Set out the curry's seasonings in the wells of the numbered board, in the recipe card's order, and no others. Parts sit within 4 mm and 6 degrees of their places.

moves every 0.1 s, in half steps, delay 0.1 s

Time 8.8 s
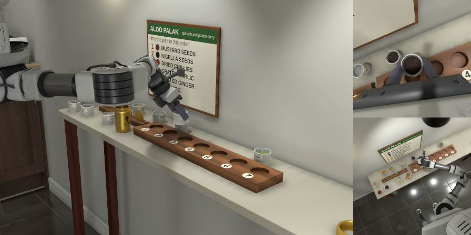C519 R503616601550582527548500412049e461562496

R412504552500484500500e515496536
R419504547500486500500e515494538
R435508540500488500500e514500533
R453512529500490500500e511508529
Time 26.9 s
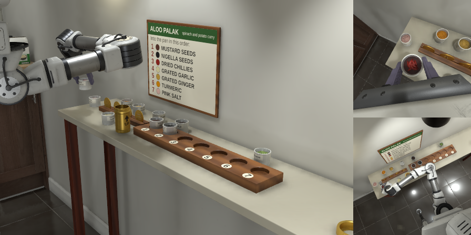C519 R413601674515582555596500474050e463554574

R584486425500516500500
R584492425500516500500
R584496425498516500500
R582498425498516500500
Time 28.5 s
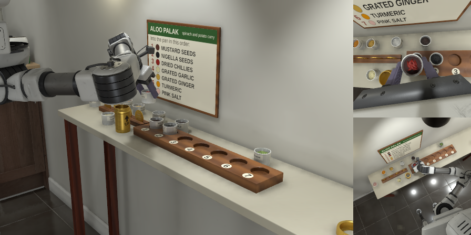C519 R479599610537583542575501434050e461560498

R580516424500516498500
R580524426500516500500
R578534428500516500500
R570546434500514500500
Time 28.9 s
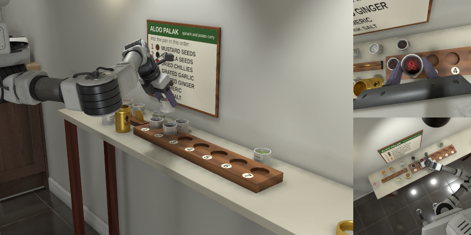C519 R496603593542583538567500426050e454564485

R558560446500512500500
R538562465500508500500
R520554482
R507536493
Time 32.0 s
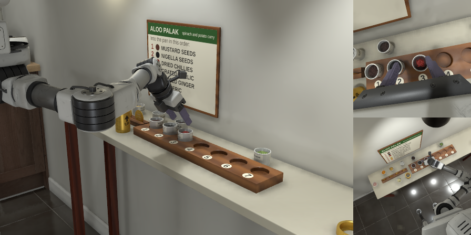C519 R503613588544582536563500422068e451572481

R415462569498486500500
R412474572500486502500
R408484571500484502500
R408490571500484500500
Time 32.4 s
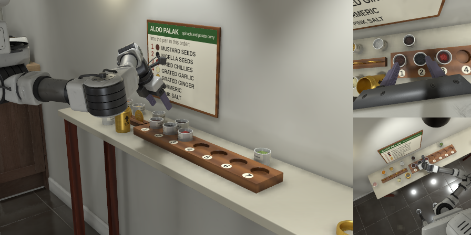C519 R485606603539583539571500430068e457566489

R408494571500484500500
R408498573500484502500
R406500573500484502500e532482586
R406500571500486500500e529480591
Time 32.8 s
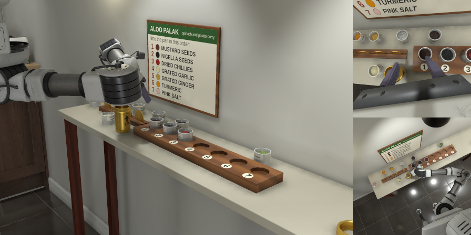C519 R466605618534583543579500438068e464563503

R406500571500486500500
R408502571500484502500
R410508572500484502500
R413520566500486500500
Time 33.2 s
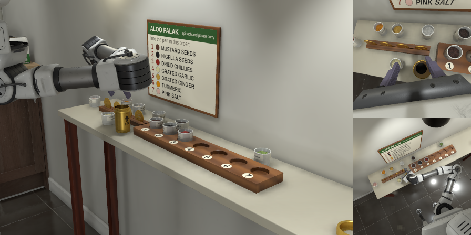C519 R447605634529584546585500447068e470559524

R431546551500488500500
R454568536500492500500
R478568518
R491554506
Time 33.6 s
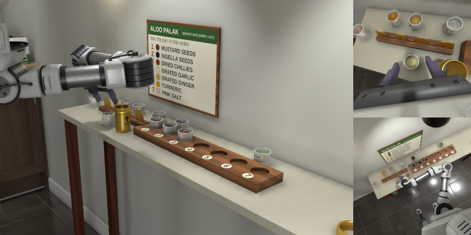C519 R434616644526584548588499453068e471562542

R498530502
hold
hold
hold
R504510509
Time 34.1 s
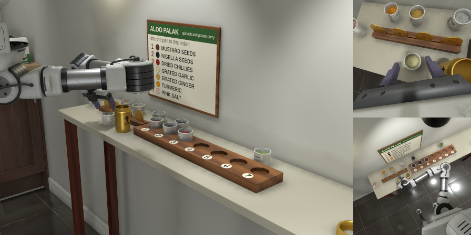C519 R434621645526584548588499453068e471567544

R509522518
R507534516
R504538509
R501534504
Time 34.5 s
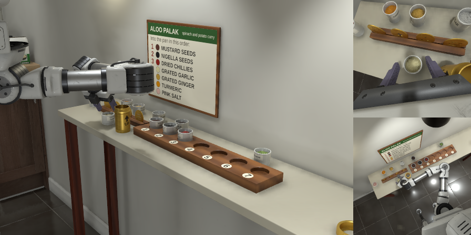C519 R435625647526584548588499453068e471569546

R500528502
R500516500
hold
hold
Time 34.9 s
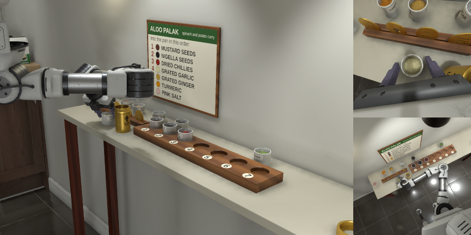C519 R435631648526584548588500453068e471573547

hold
R500498500500498500476
hold
hold
hold
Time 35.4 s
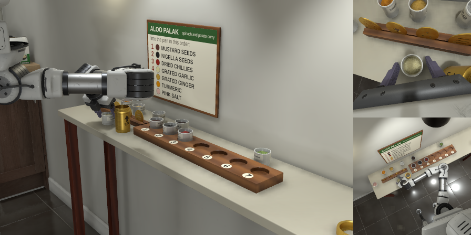C519 R435631648526584549589500454068e471572546

hold
hold
hold
hold
R500490500500500500490
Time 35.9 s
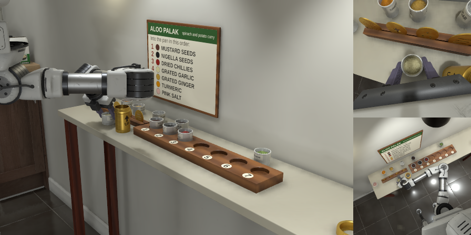C519 R435631648526584549589500454050e471572546

R500472500500500500490
R502446498500502500490
R505424495
R513410488500504502500e500446480
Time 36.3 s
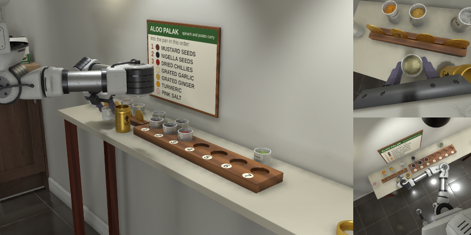C519 R435623647526584548588500453050e471569546

R525402478500508500500
R539408467500514500500
R555426452500522500500
R569450438500526500500
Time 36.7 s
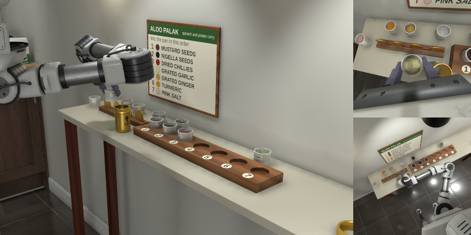C519 R443602640530584545583500445050e471557536

R579476430500530500500
R584492425500532500500
R584498425500532500500
R584500425500532500500
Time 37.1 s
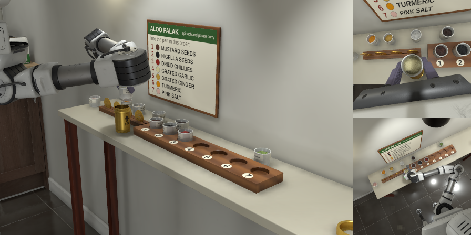C519 R458599626538584539571500430050e469556523

R585500423500532500500
R585500423500532498500
R582500425500532498500
R582500425498532500500
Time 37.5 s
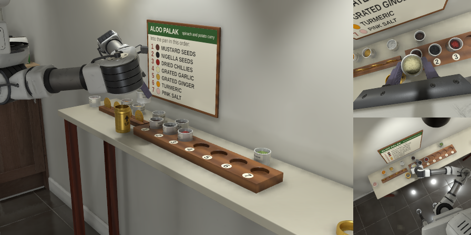C519 R475599610547583529553500415050e465557506

R583500423498532500500
R583504423500530500500
R583506423500530500500
R583510423500532500500
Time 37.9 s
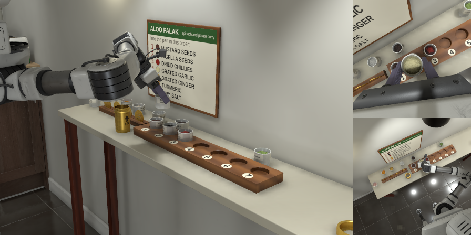C519 R492599593552584518533500405050e459558495

R580516424500532500500
R578524426500530500500
R576534427498530498500
R568546436498526498500
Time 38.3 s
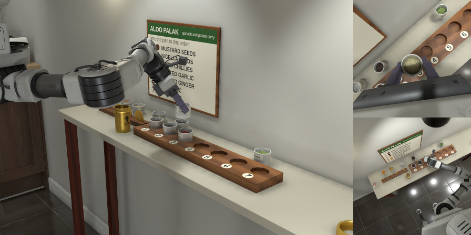C519 R509604577554584506510500401050e455560487

R555558448500522500500
R536560464500514500500
R518554481500508500500
R507536493
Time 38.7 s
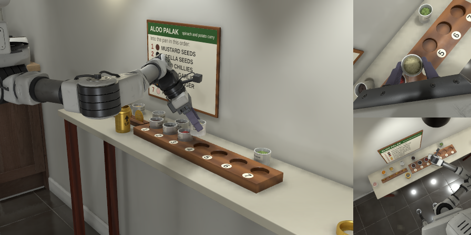C519 R519615567555584498497500400050e454566485

R502516500
hold
hold
hold
R507510497500500500504
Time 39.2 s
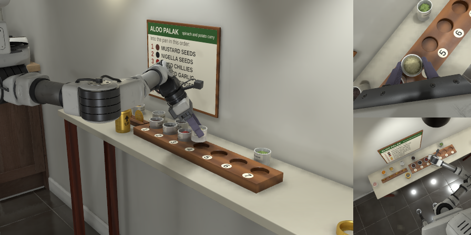C519 R519619566555584498496500400050e454568485

R513520496
R511528498
R504530499
R500526500
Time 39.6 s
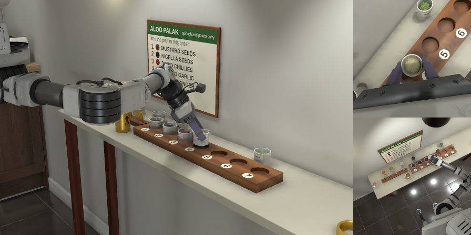C519 R521622566554584498496500400050e454570485

R500518500
R500510500
hold
hold
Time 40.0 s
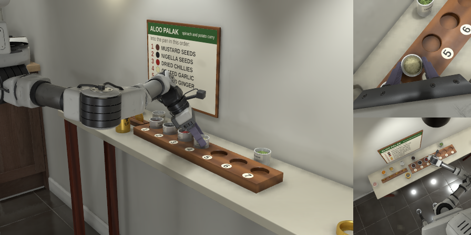C519 R521627566555584498496500400050e454572485

hold
hold
R500500500500500500518
hold
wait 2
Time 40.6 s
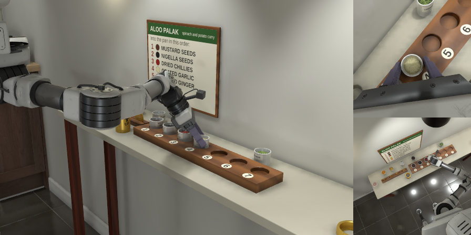C519 R521627566555584498496500400067e454573485

hold
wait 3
R498480502
R495458507500498500500
R484444531500492500500
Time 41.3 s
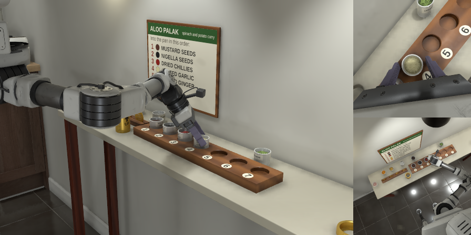C519 R521624566555584498496500400068e454572485

R468446559500484500500
R455462583500476498500
R446478595500472498500
R441492602500472500500
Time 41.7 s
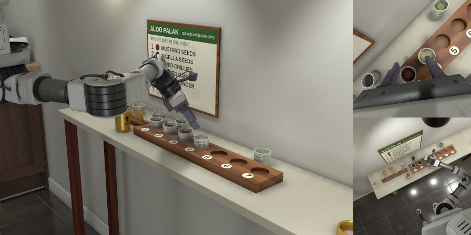C519 R512614582555583506512500401068e458566492

R440498604500472500500
R440500604500470500500
R441500602500470498500
R441500602502472498500
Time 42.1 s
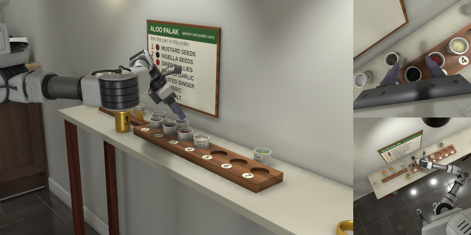C519 R500614604553583518532499405068e465566505

R440500604502472500500
R441500602500470500500e521496578
R441500602500470500500e518492575
R439502602502472498500
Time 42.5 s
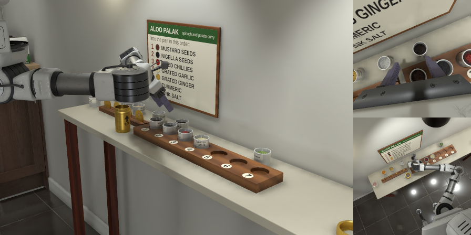C519 R490614624549583527549500413068e469566516

R439502602502472498500
R441500602500470500500
R439502602500470500500
R439506600502472498500
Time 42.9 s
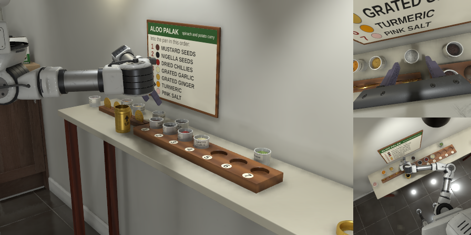C519 R478614646542583537566500425068e471566534

R439508600502472498500
R442514595502472500500
R448518586502474500500
R463524562500482500500
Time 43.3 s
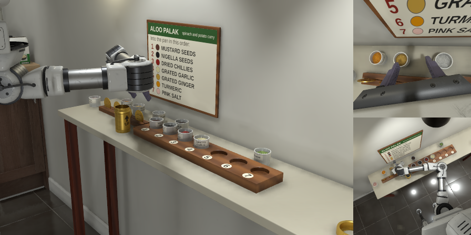C519 R466617667534582546580500440068e471568552

R476524540500488500500
R488516518
R495506505
hold
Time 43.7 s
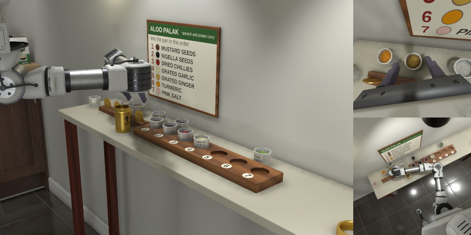C519 R461621674531582548584500446068e469570560

hold
R509510508
R513524515
R511536515
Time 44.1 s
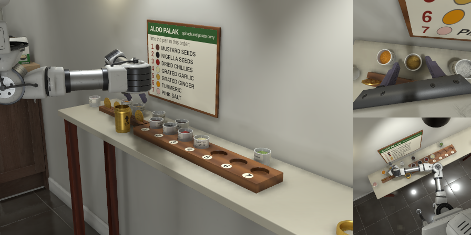C519 R462622675531582548584500446068e469571560

R506540509
R501536504
R500528502
R500516500
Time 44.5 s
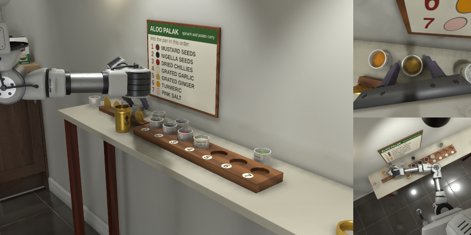C519 R464630677531582548584500446068e468575562

hold
hold
R500500498500500500476
hold
R500500500
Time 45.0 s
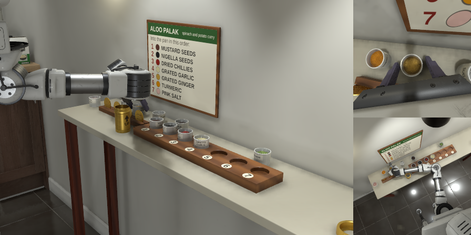C519 R464631677531582548584500446062e468576562

hold
hold
hold
R500496500500500500490
R500480500500500500490
